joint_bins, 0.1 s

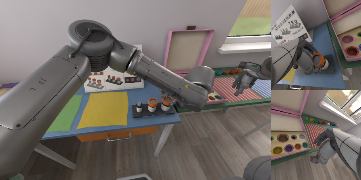R joints 115 122 -112 114 -110 72 -118, 442 -581 907, 0 0 -100, 71 -71 0, 50, tips 13 17 134, 25 84 135, 7 84 135, -11 44 71. L joints 112 2 -89 99 78 -94 139, 479 -242 846, 0 0 -100, -94 -33 0, 48, tips 13 -17 134, 25 -81 135, 6 -82 135, -11 -44 63. Torso joints 544. Base. Head -8 42. Camera 136 -16 1250, 74 -10 -67, -14 -99 0

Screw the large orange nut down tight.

128 128 128 128 128 128 128 125 128 128 128 128 128 128 128 128 128 128 128 128 125 137 124 140 110 146 103 82 128 128 128 128 128 128 128 128 128 128 128 128 128 128 128 128 128 128
